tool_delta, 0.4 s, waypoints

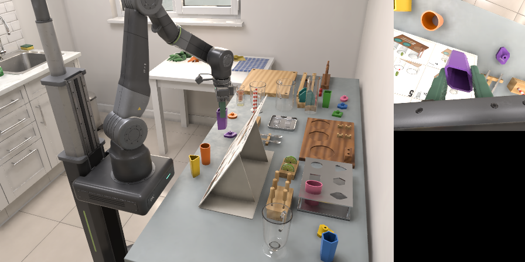R 65 633 1241, 0 100 0, -5 0 100, 35. Base. Camera 1685, -3 50 87, 100 6 0

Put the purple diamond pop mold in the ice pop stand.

R441432384500500521465 B500500500
